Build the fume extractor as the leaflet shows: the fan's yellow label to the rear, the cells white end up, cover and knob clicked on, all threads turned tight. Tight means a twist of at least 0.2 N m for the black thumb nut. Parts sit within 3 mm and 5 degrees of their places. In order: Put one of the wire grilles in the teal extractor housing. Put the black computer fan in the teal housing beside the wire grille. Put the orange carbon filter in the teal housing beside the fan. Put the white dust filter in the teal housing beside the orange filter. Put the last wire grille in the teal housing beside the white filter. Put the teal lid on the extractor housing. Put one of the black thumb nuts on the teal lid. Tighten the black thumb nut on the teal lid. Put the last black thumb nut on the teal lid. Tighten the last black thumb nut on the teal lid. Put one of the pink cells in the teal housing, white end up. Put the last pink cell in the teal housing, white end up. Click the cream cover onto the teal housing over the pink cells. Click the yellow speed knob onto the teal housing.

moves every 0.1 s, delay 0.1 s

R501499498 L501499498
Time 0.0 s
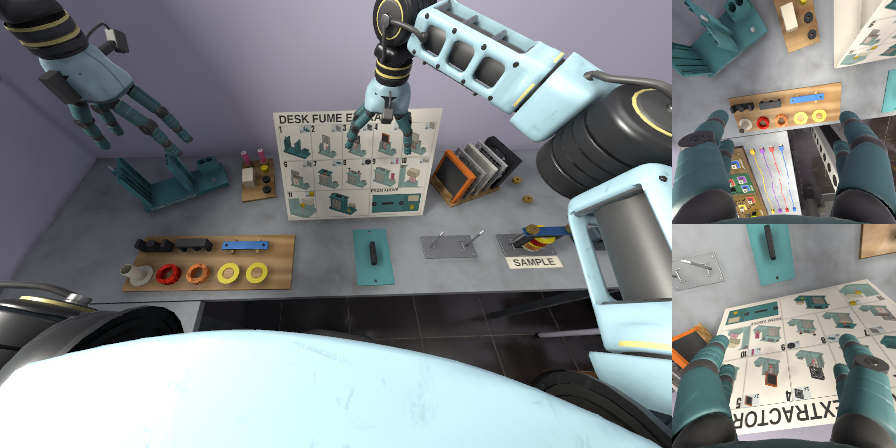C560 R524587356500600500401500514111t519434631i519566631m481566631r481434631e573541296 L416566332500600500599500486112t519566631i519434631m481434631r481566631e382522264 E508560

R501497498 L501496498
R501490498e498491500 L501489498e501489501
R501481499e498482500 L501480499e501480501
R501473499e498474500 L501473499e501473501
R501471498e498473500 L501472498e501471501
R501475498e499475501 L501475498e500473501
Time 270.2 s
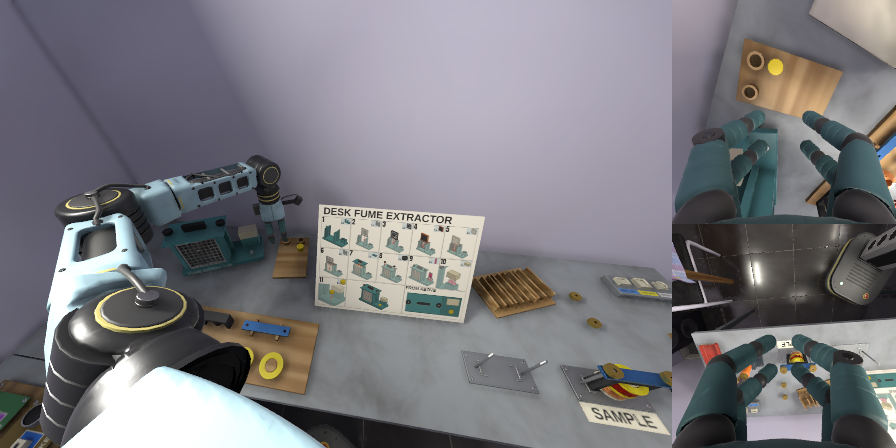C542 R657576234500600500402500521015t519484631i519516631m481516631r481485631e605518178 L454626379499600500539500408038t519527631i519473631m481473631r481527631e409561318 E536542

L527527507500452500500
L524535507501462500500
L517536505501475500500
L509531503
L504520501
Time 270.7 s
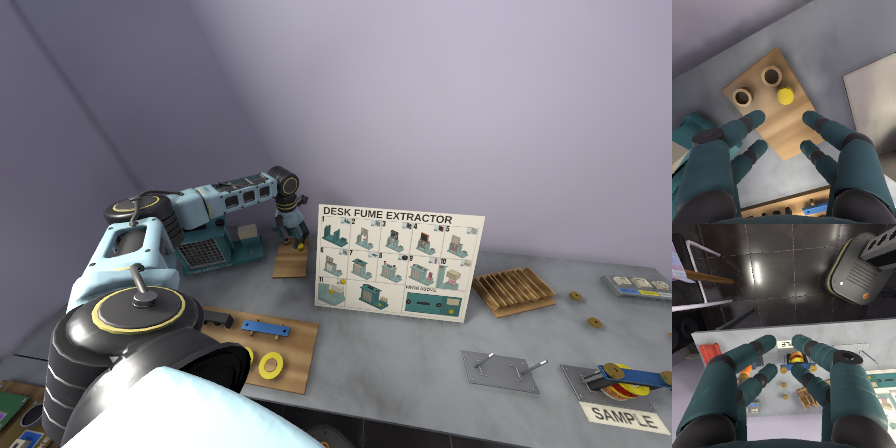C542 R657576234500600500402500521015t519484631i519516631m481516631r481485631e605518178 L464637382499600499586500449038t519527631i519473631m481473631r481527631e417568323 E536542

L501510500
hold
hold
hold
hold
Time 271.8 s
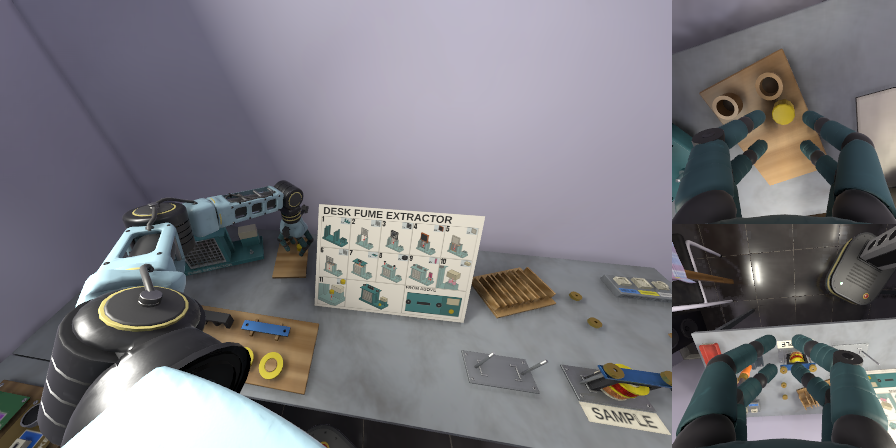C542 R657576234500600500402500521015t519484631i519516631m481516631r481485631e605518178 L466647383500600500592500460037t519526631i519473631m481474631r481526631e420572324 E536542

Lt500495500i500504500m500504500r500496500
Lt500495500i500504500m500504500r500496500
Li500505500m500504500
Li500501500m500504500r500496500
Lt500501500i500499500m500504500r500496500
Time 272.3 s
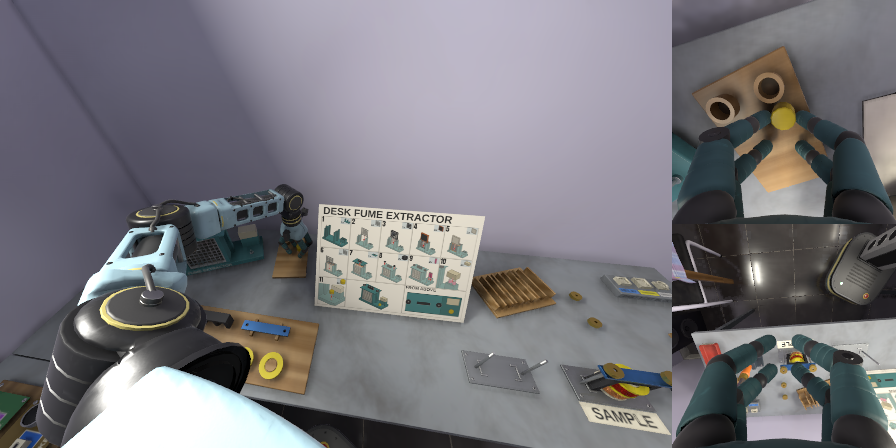C542 R657576234500600500402500521015t519484631i519516631m481516631r481485631e605518178 L465650383500600500592500461023t519519631i519480631m481480631r481520631e420573324 E536542

Lm500504501
Lm500504501r500496501
Lm500504501r500496501
Lm500505500r500496500
Lm500506500r500495500
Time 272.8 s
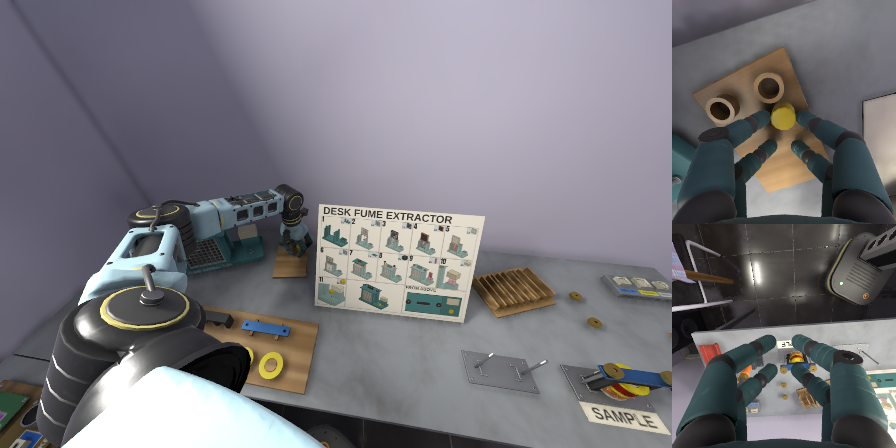C542 R657576234500600500402500521015t519484631i519516631m481516631r481485631e605518178 L465650383500600500592500461025t519520631i519479631m481485632r481515631e420573324 E536542

Lm500506500r500494500
Lm500506500
Lm500506500r500495500
Lr500495500
Lt500491497i500513496m500512494r500488494
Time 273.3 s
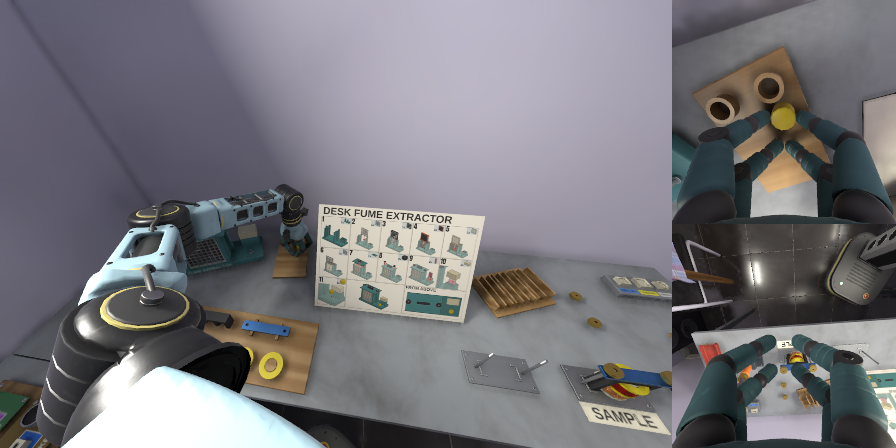C542 R657576234500600500402500521015t519484631i519516631m481516631r481485631e605518178 L465650383500600500592500461025t519520631i519479631m481493632r481509631e420573324 E536542

Lt500495500i500505500m500502499r500496499
Lt500499500i500502500m500504498
Lt500491496i500515494m500517491r500484492
Lt500483492i500528487m500529482r500472483
Lt500478490i500534482m500534476r500467477
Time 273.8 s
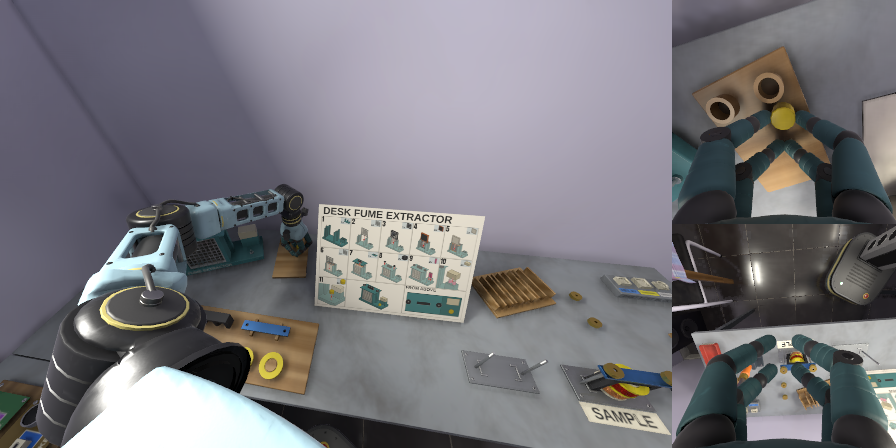C542 R657576234500600500402500521015t519484631i519516631m481516631r481485631e605518178 L465650383500600500592500461021t519518631i519480631m481495631r481507631e420573324 E536542

Lt500480490
Lt500480491i500533482
hold
hold
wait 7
L498489497
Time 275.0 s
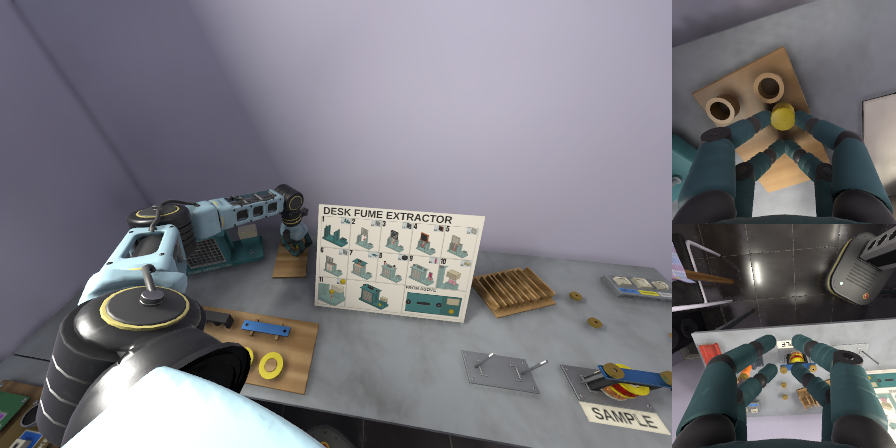C542 R657576234500600500402500521015t519484631i519516631m481516631r481485631e605518178 L465650383500600500592500461019t519516630i519481631m481496631r481506631e420573324 E536542

L494479493500498500500
L485470483500493500500
L474469474500485501500
L460473469500475501500
L449479471499465501500
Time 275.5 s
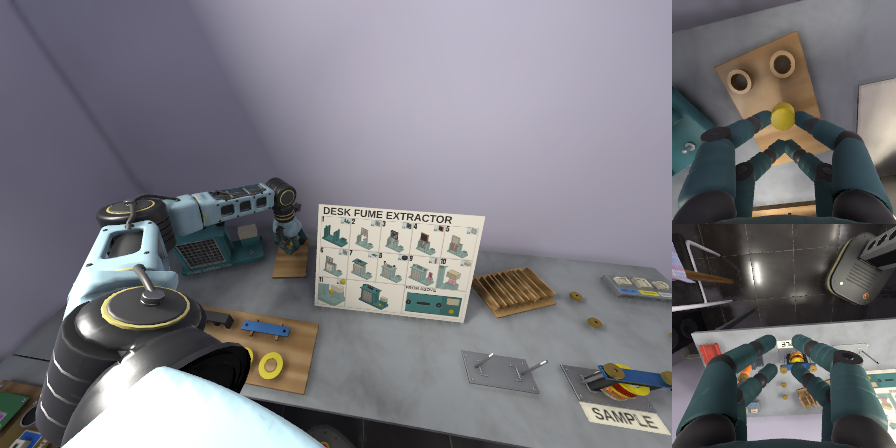C542 R657576234500600500402500521015t519484631i519516631m481516631r481485631e605518177 L460641377500600501595500470019t519516630i519481631m481496631r481506631e414568321 E536542

L442483482499459501500
L439486494499458502500
L443488506500465502500
L451491513500474502500
L463501512500484501500
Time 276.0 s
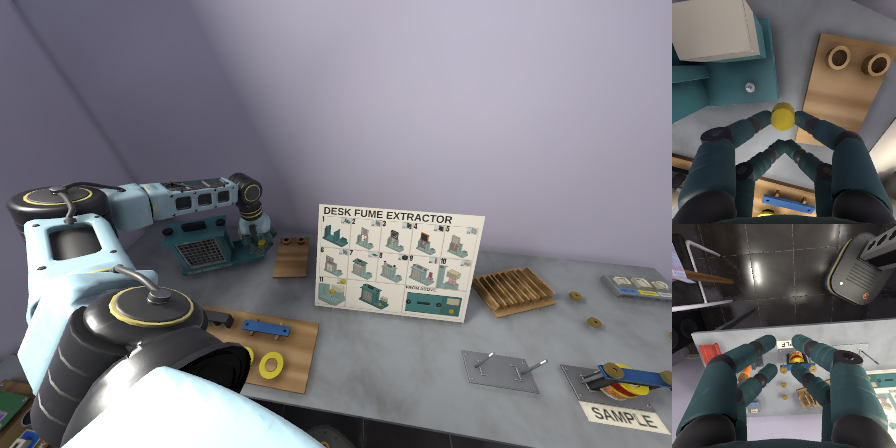C542 R657576234500600500402500521015t519484631i519516631m481516631r481485631e605518178 L440635373498600500598502518019t519516630i519481631m481496631r481506631e402555312 E536542

L472512507500491501500
L481520502
L487521499
L492515498
L496508498
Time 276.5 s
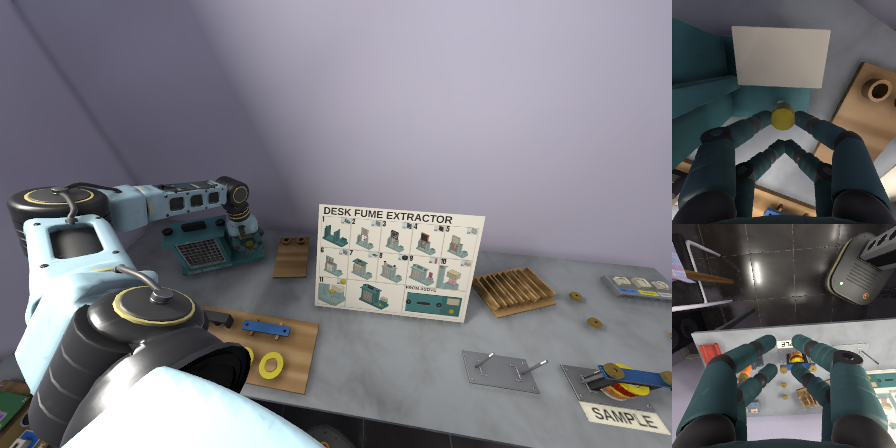C542 R657576234500600500402500521015t519484631i519516631m481516631r481485631e605518178 L429639376497600499595503532019t519516630i519481631m481496631r481506631e402555311 E536542

hold
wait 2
L500500499
L501501500
L501502500
L500504499
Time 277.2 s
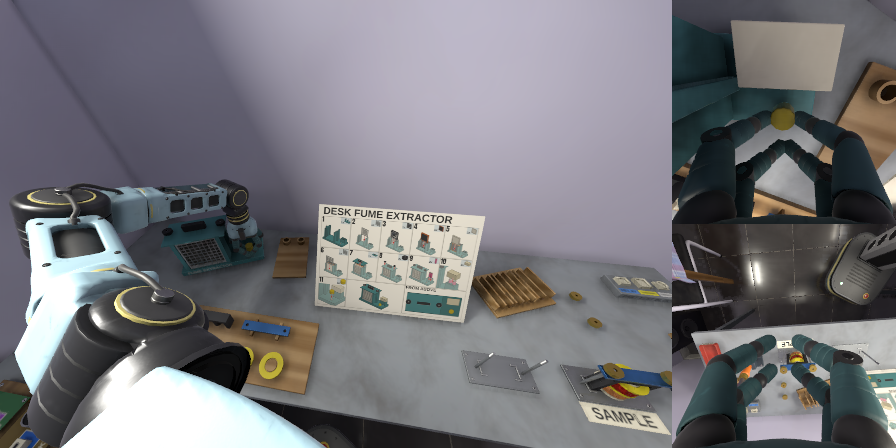C542 R657576234500600500402500521015t519484631i519516631m481516631r481485631e605518178 L428641375497600500595503532019t519516630i519481631m481496631r481506631e402555311 E536542

L500505499
L500506499
L500506499
L500506499t500481492i500534481
L500505499
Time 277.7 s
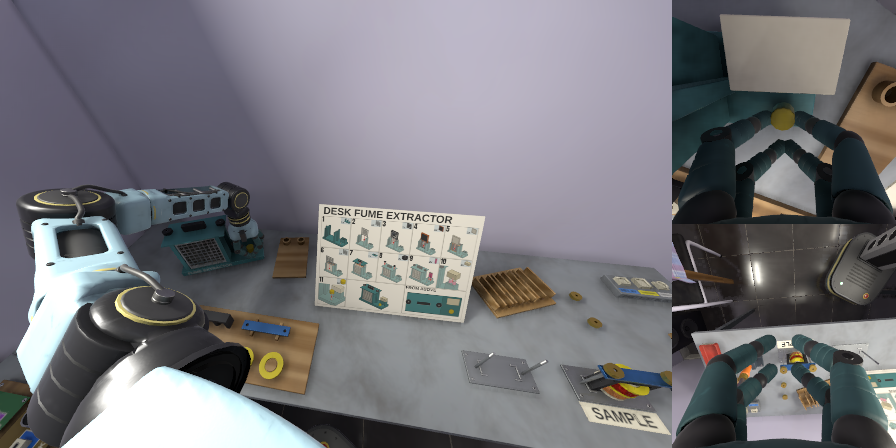C542 R657576234500600500402500521015t519484631i519516631m481516631r481485631e605518178 L428644376497600500595503532019t519516630i519481631m481496631r481506631e402556312 E536542

hold
hold
hold
hold
L500502499t500472484i500545466m500542460r500458461
L500504499t500466479i500550456m500546449r500454450
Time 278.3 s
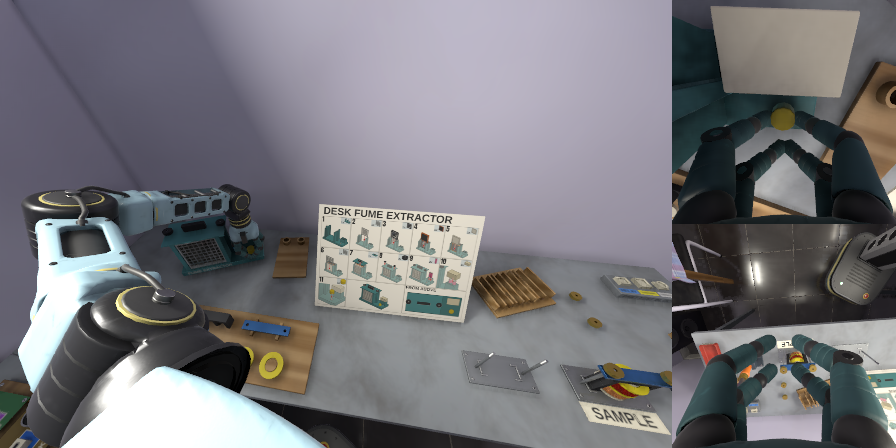C542 R657576234500600500402500521015t519484631i519516631m481516631r481485631e605518178 L428645376497600500595503532019t519516630i519481631m481496631r481506631e403557312 E536542

L500506499500500499500t500466478i500550455m500546448r500453448
L500506499
L500508499
L499510499
hold
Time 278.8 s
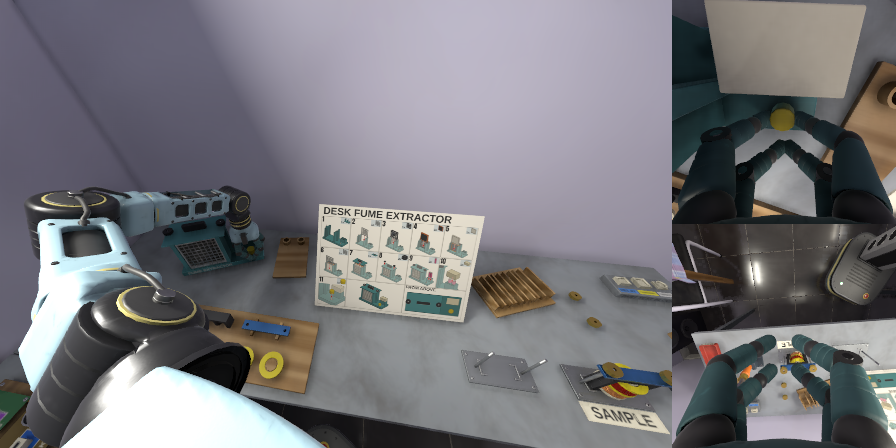C542 R657576235500600500402500521015t519484631i519516631m481516631r481485631e605518179 L428646376497600500595502532018t519515629i519482630m481497631r481506631e403558313 E536542

hold
Lt500466477i500550456
hold
hold
L499511500
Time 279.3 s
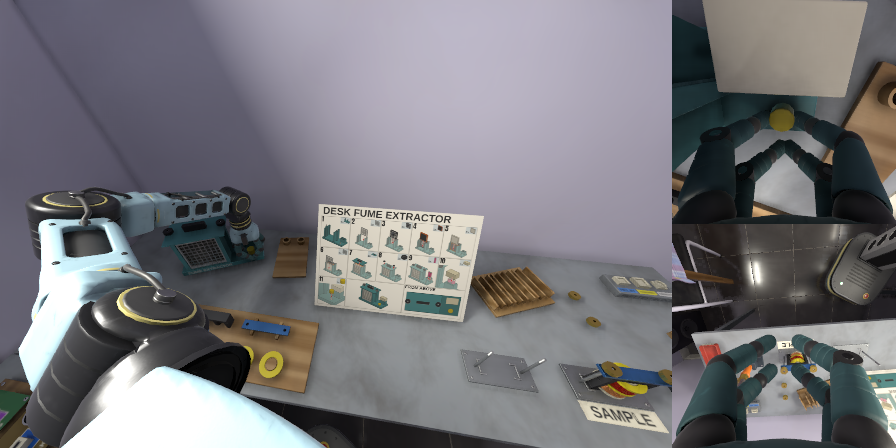C542 R657576235500600500402500521015t519484631i519516631m481516631r481485631e605518179 L428647377497600501595502533017t519515628i519481630m481497631r481506631e402558313 E536542

L499513500
Lt499468479
hold
hold
L499506499
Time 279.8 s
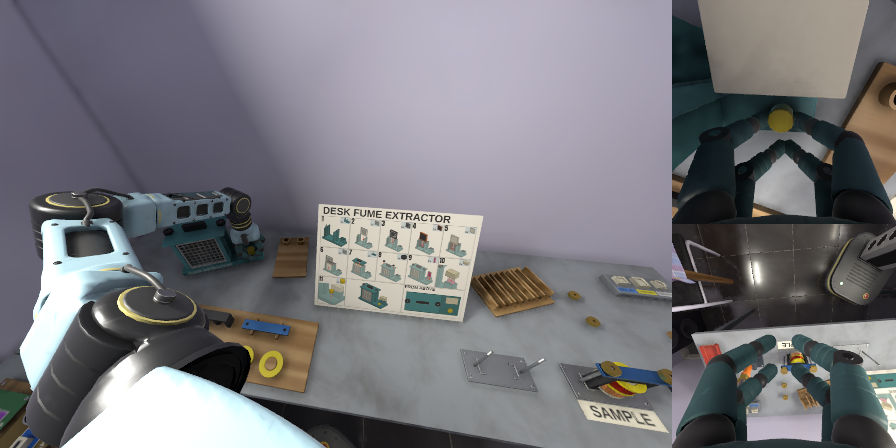C542 R657576235500600500402500521015t519484631i519516631m481516631r481485631e604518179 L427647377497600501594503533017t519514628i519480630m481497631r481506631e403558314 E536542

L499501499
L499497499
L499494499
L499494499
hold
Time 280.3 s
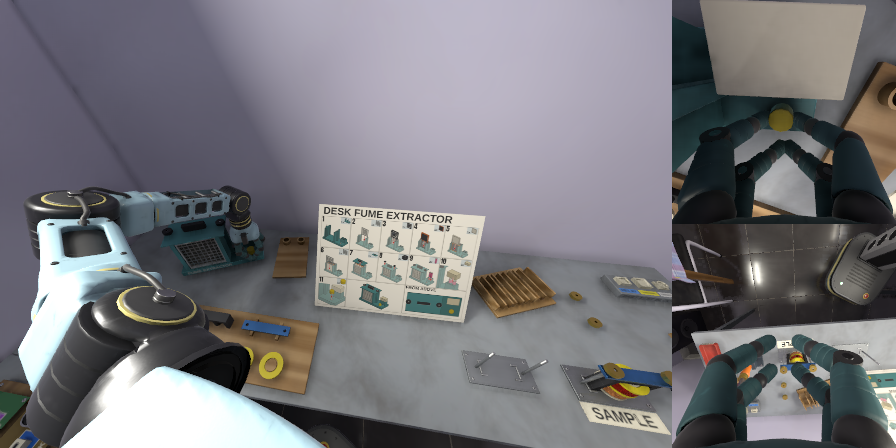C542 R657576234500600500402500521015t519484631i519516631m481516631r481485631e605518178 L428646376497600500595503532017t518514628i519480631m481497631r481506631e403557312 E536542

hold
L499496499501500500500
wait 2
L499497498
L500499498t500474485i500543471m500540464r500460464
Lt500490496i500517494m500516491r500483491
Lt500501500i500499500m500499500r500501500
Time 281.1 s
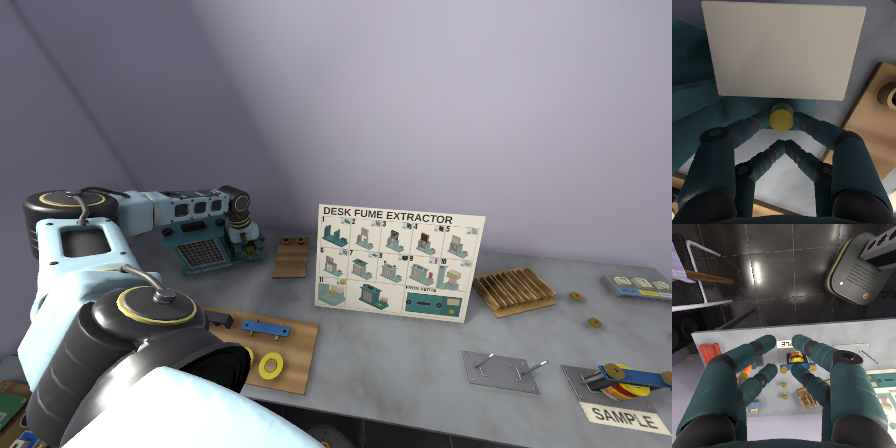C542 R657576234500600500402500521015t519484631i519516631m481516631r481485631e605518177 L428646375498600499595502532018t518514628i519480631m481497631r481506631e403557312 E536542

Lt500503500i500497500m500497500r500503500
L499499499t500504500i500495500m500495500r500505500
Lt500512501i500490500m500481500r500517500
Lt500514502i500492500
Lt500509502i500498500m500485500
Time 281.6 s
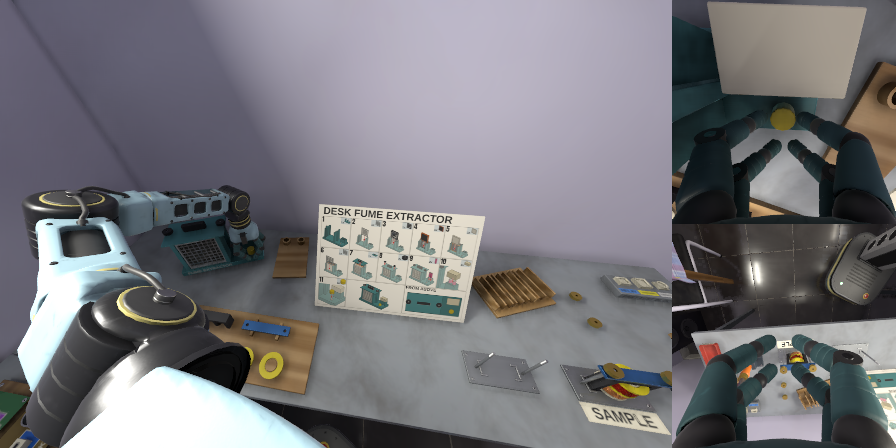C542 R657576234500600500402500521015t519484631i519516631m481516631r481485631e605518178 L428646376497600500595502532034t518524629i519473631m481486632r481516632e403557312 E536542

Lt500499501i500503500
hold
hold
Li500501500m500499500
Lr500501500
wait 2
L501489499t500512500i500488500m500488500r500512500
